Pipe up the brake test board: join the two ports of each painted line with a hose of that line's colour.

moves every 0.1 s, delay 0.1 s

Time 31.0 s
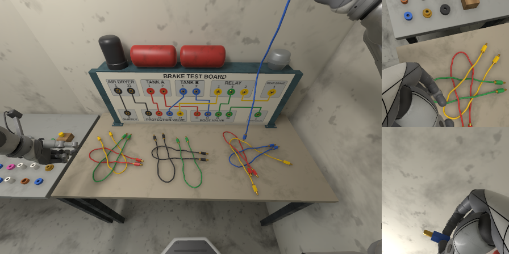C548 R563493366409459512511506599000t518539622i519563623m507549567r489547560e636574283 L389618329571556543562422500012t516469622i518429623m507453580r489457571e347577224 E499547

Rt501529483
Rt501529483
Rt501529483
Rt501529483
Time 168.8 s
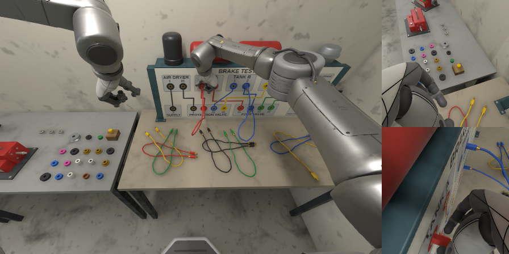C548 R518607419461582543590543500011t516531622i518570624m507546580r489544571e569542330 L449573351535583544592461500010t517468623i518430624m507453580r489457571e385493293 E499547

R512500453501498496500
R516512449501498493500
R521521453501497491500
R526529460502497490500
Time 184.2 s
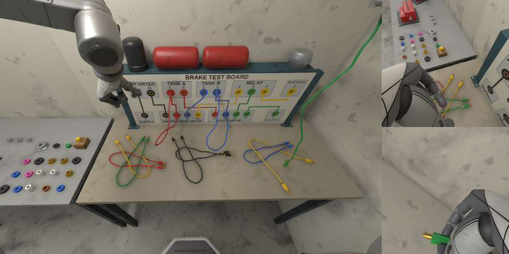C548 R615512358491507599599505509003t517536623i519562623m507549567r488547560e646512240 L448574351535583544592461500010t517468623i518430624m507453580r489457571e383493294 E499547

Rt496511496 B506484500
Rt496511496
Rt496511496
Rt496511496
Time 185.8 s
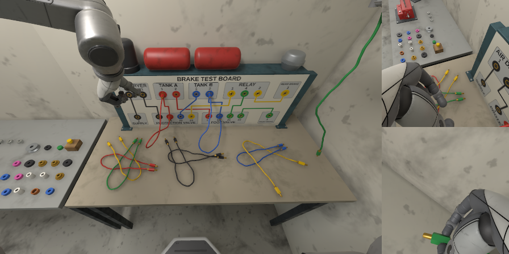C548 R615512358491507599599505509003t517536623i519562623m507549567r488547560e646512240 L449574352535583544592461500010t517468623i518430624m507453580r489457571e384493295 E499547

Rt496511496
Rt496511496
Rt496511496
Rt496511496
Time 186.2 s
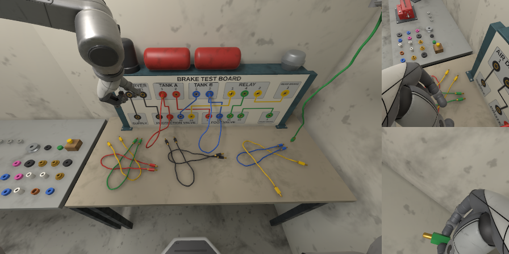C548 R615512358491507599599505509003t517536623i519562623m507549567r488547560e647512240 L449574352535583544592461500010t517468623i518430624m507453580r489457571e384493295 E499547

Rt496511496
Rt496511496
Rt496511496
Rt496511496
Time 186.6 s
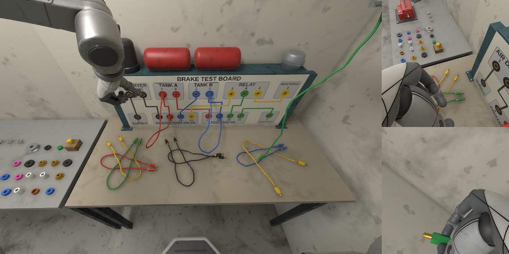C548 R615512358491507599599505509003t517536623i519562623m507549567r488547560e646512240 L449574352535583544592461500010t517468623i518430624m507453580r489457571e384493295 E499547

Rt496511496
Rt496511496
Rt496511496
Rt496511496
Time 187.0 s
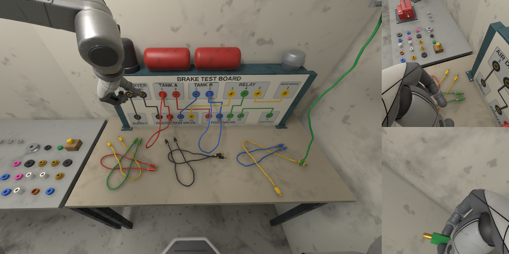C548 R615512358491507599599505509003t517536623i519562623m507549567r488547560e646512240 L449574352535583544592461500010t517468623i518430624m507453580r489457571e384493295 E499547

Rt496511496
Rt496511496
Rt496511496
Rt496511496
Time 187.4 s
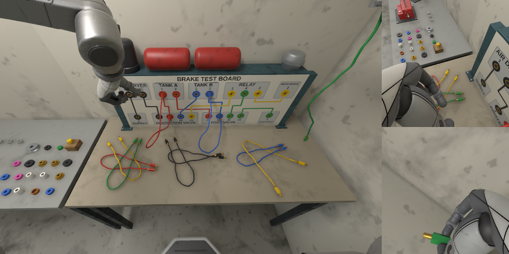C548 R615512358491507599599505509003t517536623i519562623m507549567r488547560e646512240 L449574352535583544592461500010t517468623i518430624m507453580r489457571e384493295 E499547

Rt496511496
Rt496511496
Rt496511496
Rt496511496
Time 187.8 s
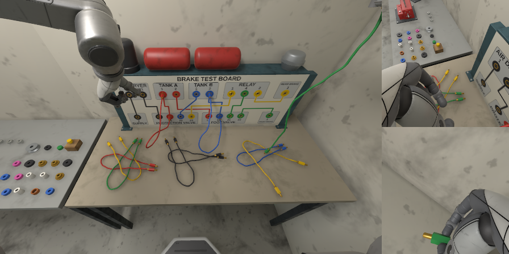C548 R615512358491507599599505509003t517536623i519562623m507549567r488547560e646512240 L449574352535583544592461500010t517468623i518430624m507453580r489457571e384493295 E499547

Rt496511496
Rt496511496
Rt496511496
Rt496511496i501491496
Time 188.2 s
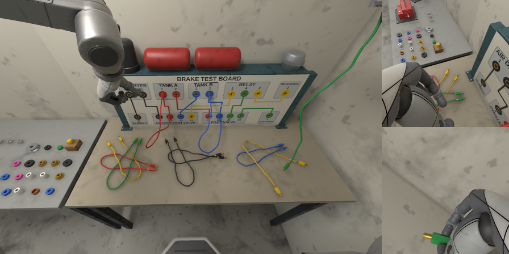C548 R615512358491507599599505509003t517536623i519562623m507549567r488547560e646512240 L449574352535583544592461500010t517468623i518430624m507453580r489457571e384493295 E499547

Rt496511496
Rt496511496
Rt496511496i502491496
Rt496511496
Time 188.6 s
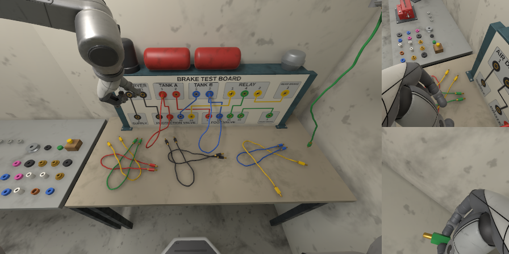C548 R615512358491507599599505509003t517536623i519562623m507549567r488547560e646512240 L449574352535583544592461500010t517468623i518430624m507453580r489457571e384493295 E499547

Rt497511496
Rt496511496
Rt496511496
Rt496511496
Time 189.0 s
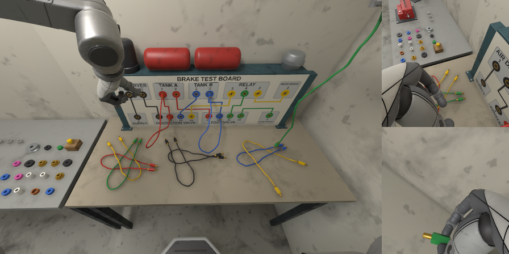C548 R615512358491507599599505509003t517536623i520562623m507549567r488547560e646512240 L449574352535583544592461500010t517468623i518430624m507453580r489457571e384493295 E499547

Rt496511496
Rt496511496
Rt496511496
Rt496511496
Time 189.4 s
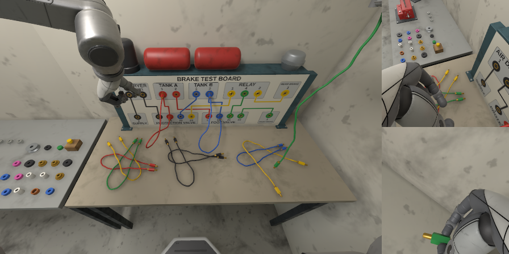C548 R615512358491507599599505509003t517536623i520562623m507549567r488547560e646512240 L449574352535583544592461500010t517468623i518430624m507453580r489457571e384493295 E499547

Rt496511496
Rt496511496
Rt496511496
Rt496511496
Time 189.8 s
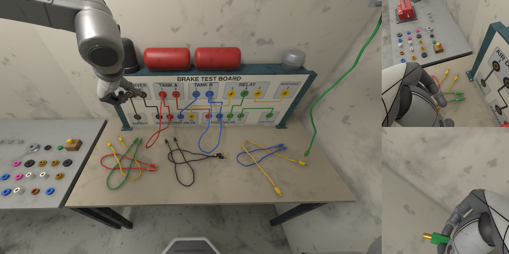C548 R615512358491507599599505509003t517536623i520562623m507549567r488547560e646512240 L449574352535583544592461500010t517468623i518430624m507453580r489457571e384493295 E499547

Rt496511496
Rt496511496
Rt496511496
Rt496511496
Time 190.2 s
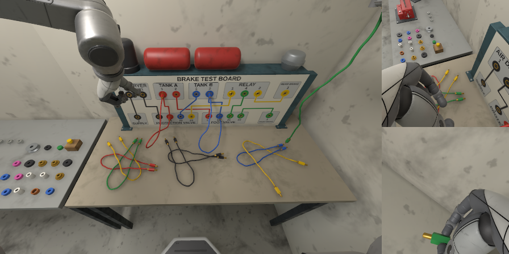C548 R615512358491507599599505509003t517536623i520562623m507549567r488547560e646512240 L449574352535583544592461500010t517468623i518430624m507453580r489457571e384493295 E499547

Rt496511496
Rt496511496
Rt496511496
Rt496511496
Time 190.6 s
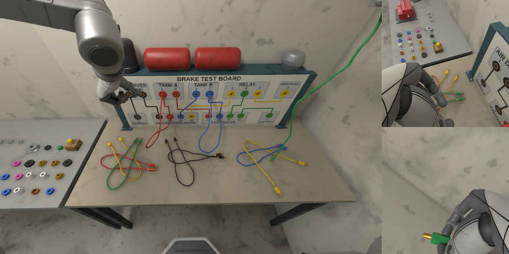C548 R615512358491507599599505509003t517536623i520562623m507549567r488547560e646512240 L449574352535583544592461500010t517468623i518430624m507453580r489457571e384493295 E499547

Rt496511496
Rt496511496
Rt496511496
Rt496511496
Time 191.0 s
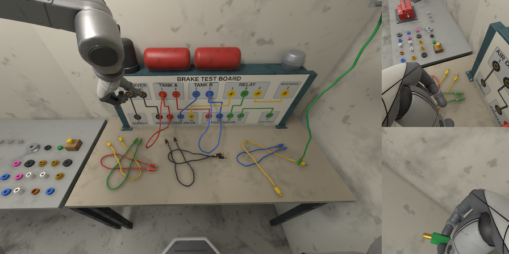C548 R615512358491507599599505509003t517536623i520562623m507549567r488547560e646512240 L449574352535583544592461500010t517468623i518430624m507453580r489457571e384493295 E499547

Rt496511496
Rt496511496
Rt496511496
Rt496511496
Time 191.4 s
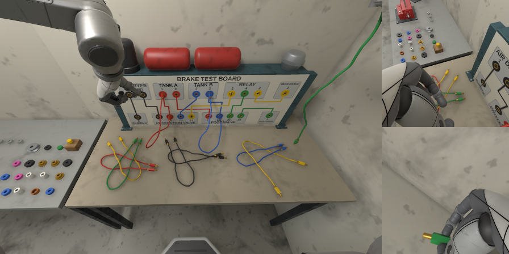C548 R615512358491507599599505509003t517536623i520562623m507549567r488547560e646512240 L449574352535583544592461500010t517468623i518430624m507453580r489457571e384493295 E499547

Rt496511496
Rt496511496
Rt496511496
Rt496511496
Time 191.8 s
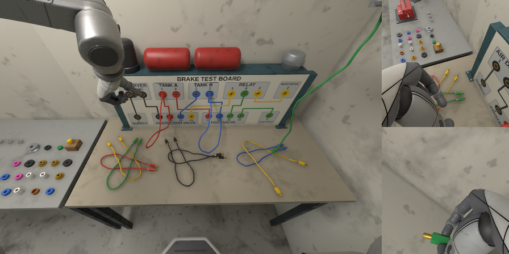C548 R615512358491507599599505509003t517536623i520562623m507549567r488547560e646512240 L449574352535583544592461500010t517468623i518430624m507453580r489457571e384493295 E499547

Rt496511496
Rt496511496
Rt496511496
Rt496511496
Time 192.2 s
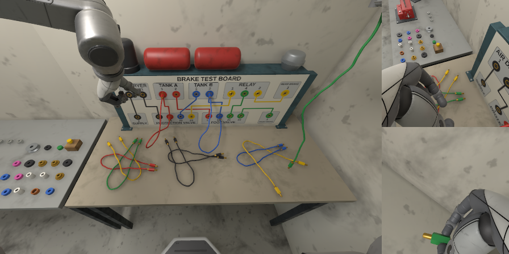C548 R615512358491507599599505509003t517536623i520562623m507549567r488547560e646512240 L449574352535583544592461500010t517468623i518430624m507453580r489457571e384493295 E499547

Rt496511496
Rt496511496
Rt496511496
Rt496511496
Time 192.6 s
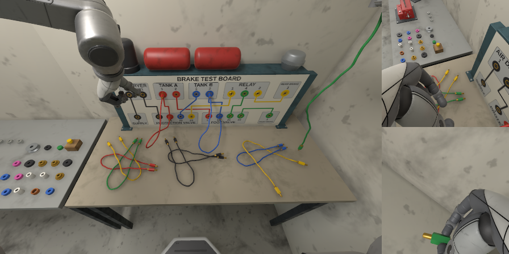C548 R615512358491507599599505509003t517536623i520562623m507549567r488547560e646512240 L449574352535583544592461500010t517468623i518430624m507453580r489457571e384493295 E499547

Rt496511496
Rt496511496
Rt496511496
Rt496511496
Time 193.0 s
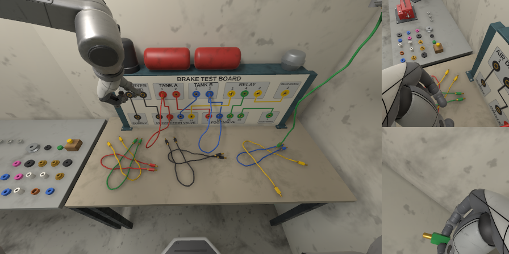C548 R615512358491507599599505509003t517536623i520562623m507549567r488547560e646512240 L449574352535583544592461500010t517468623i518430624m507453580r489457571e384493295 E499547

Rt496511496
Rt496511496
Rt496511496
Rt496511496
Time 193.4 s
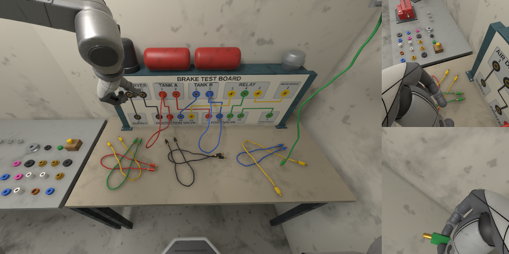C548 R615512358491507599599505509003t517536623i520562623m507549567r488547560e646512240 L449574352535583544592461500010t517468623i518430624m507453580r489457571e384493295 E499547

Rt496511496
Rt496511496
Rt496511496
Rt496511496
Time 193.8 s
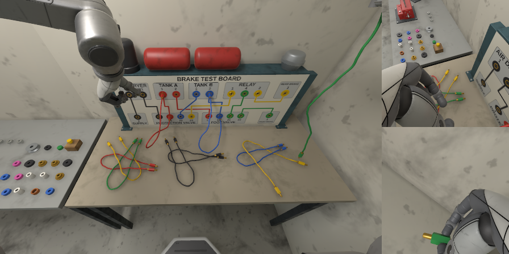C548 R615512358491507599599505509003t517536623i520562623m507549567r488547560e646512240 L449574352535583544592461500010t517468623i518430624m507453580r489457571e384493295 E499547

Rt496511496
Rt496511496
Rt496511496
Rt496511496
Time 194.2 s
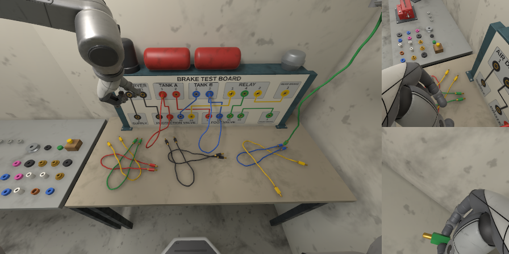C548 R615512358491507599599505509003t517536623i520562623m507549567r488547560e646512240 L449574352535583544592461500010t517468623i518430624m507453580r489457571e384493295 E499547

Rt496511496
Rt496511496
Rt496511496
Rt496511496
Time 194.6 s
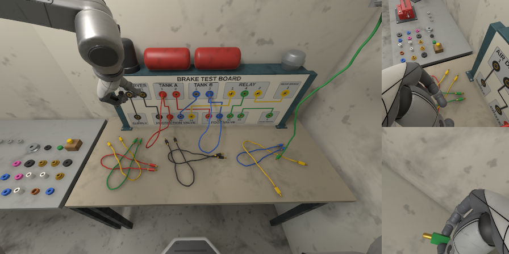C548 R615512358491507599599505509003t517536623i520562623m507549567r488547560e646512240 L449574352535583544592461500010t517468623i518430624m507453580r489457571e384493295 E499547

Rt496511496
Rt496511496
Rt496511496
Rt496511496
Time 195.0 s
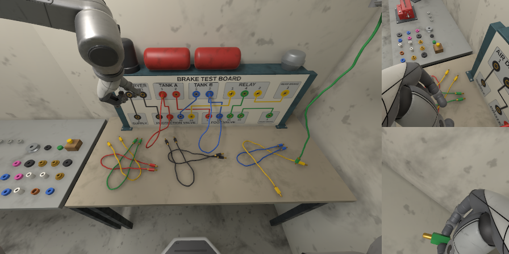C548 R615512358491507599599505509003t517536623i520562623m507549567r488547560e646512240 L449574352535583544592461500010t517468623i518430624m507453580r489457571e384493295 E499547

Rt496511496
Rt496511496
Rt496511496
Rt496511496
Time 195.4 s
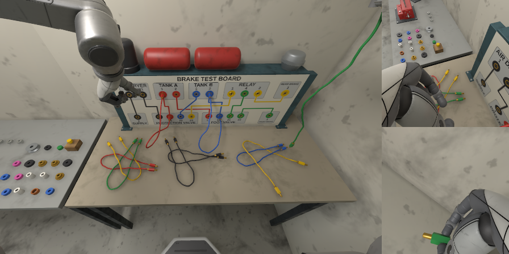C548 R615512358491507599599505509003t517536623i520562623m507549567r488547560e646512240 L449574352535583544592461500010t517468623i518430624m507453580r489457571e384493295 E499547

Rt496511496
Rt496511496
Rt496511496
Rt496511496
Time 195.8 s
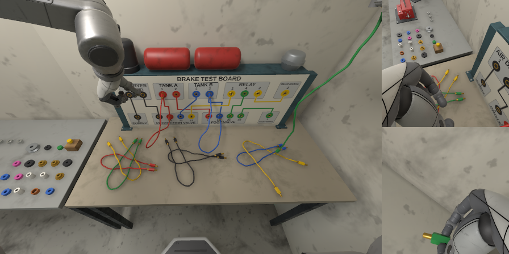C548 R615512358491507599599505509003t517536623i520562623m507549567r488547560e646512240 L449574352535583544592461500010t517468623i518430624m507453580r489457571e384493295 E499547

Rt496511496
Rt496511496
Rt496511496
Rt496511496
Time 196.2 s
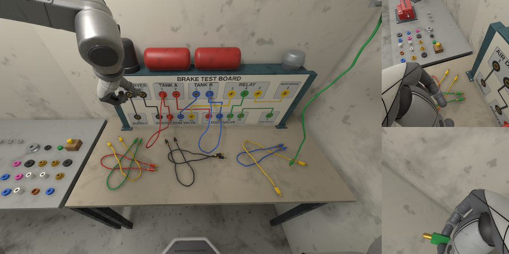C548 R615512358491507599599505509003t517536623i520562623m507549567r488547560e646512240 L449574352535583544592461500010t517468623i518430624m507453580r489457571e384493295 E499547

Rt496511496
Rt496511496
Rt496511496
Rt496511496
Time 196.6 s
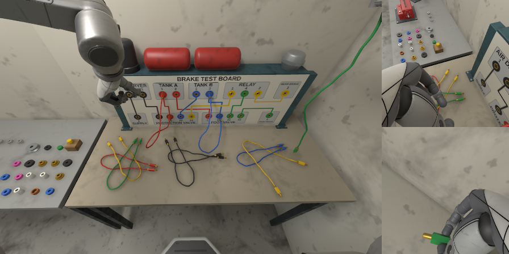C548 R615512358491507599599505509003t517536623i520562623m507549567r488547560e646512240 L449574352535583544592461500010t517468623i518430624m507453580r489457571e384493295 E499547

Rt496511496
Rt496511496
Rt496511496
Rt496511496
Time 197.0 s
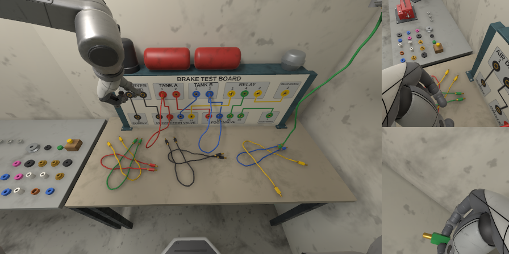C548 R615512358491507599599505509003t517536623i520562623m507549567r488547560e646512240 L449574352535583544592461500010t517468623i518430624m507453580r489457571e384493295 E499547

Rt496511496
R493500497t496511496
R483502493t496511496
R469506490499500500500t496511496
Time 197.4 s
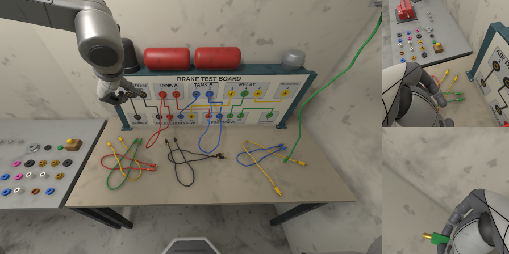C548 R614512358491507599599505509003t517536623i520562623m507549567r488547560e646512241 L449574352535583544592461500010t517468623i518430624m507453580r489457571e384493295 E499547

R456511487498500500500t496511496
R449516486495500501500t497513496i502489495
R448521486493499502500t497515494i502487493
R451526487491499502500t497517493i502485492e481482544
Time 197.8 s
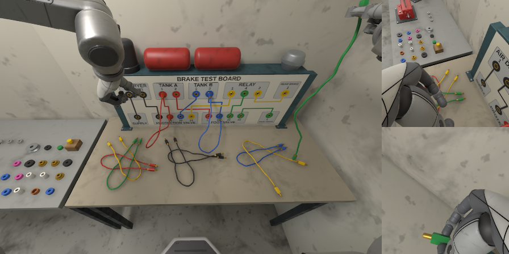C548 R599517354491510599599506509003t517536623i520562623m507549567r488547560e644508251 L449574352535583544592461500010t517468623i518430624m507453580r489457571e384493295 E499547

R455531488490499502500t498520492i502484491e477483546
R458536490490499502500t498522491i502483490e475487548
R461541492489499502500t498523491i503482490e474493549
R466544495489499503500t498523491e474499547
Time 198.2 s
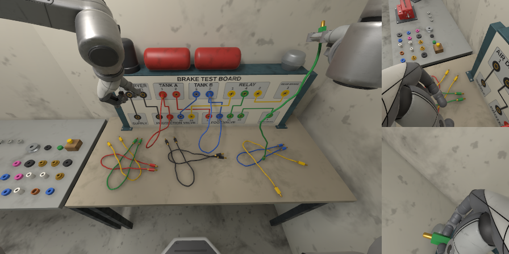C548 R578532349489524597599511509003t517536622i519561622m507549567r488547560e633501274 L449574352535583544592461500010t517468623i518430624m507453580r489457571e384493295 E499547

R470546497489499503500t498522491e475505545
R475549499490499503500t498522490e477511543
R479551501490498503500t498523490e480516538
R484552503490498503500t498522491e484520532
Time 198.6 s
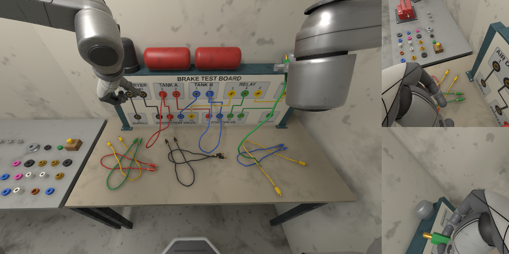C548 R568550348487535593598516508002t517536623i519561622m507549567r488547560e625503288 L449574351535583544592461500010t517468623i518430624m507453580r489457571e385493294 E499547

R487553504489499503500t498522491
R490553506490499503500t497522491
R493553508490499503500t497522490
R496553509490499503500t497523490
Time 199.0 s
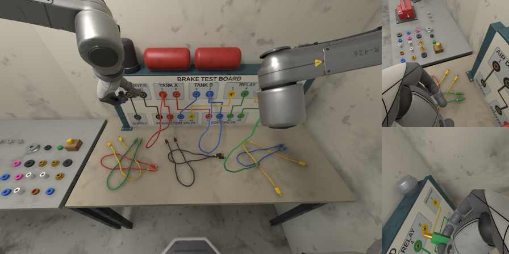C548 R562573351483547587597522507002t517536623i519561622m507549567r488547560e620513300 L449574351535583544592461500010t517468623i518430624m507453580r489457571e385493294 E499547

R498553511490499503500t497522490e498527512
R500552513490498503500t497522491e498526509
R503552515490498503500t497522491e501526506
R505551517490498503500t497522491
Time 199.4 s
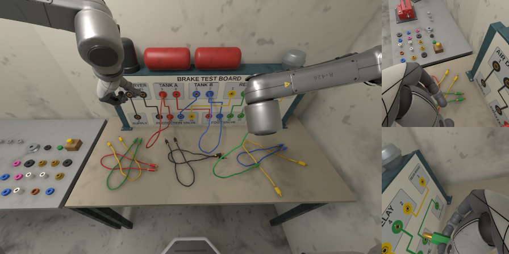C548 R560596355480558579596527505002t517536622i519561622m507549567r488547560e618525306 L449574351535583544592461500010t517468623i518430624m507453580r489457571e384493294 E499547

R507550519491499504500t497523490
R509549521490499504500t497523490
R510548523490499504500t497522490
R512546527490498504500t496522490
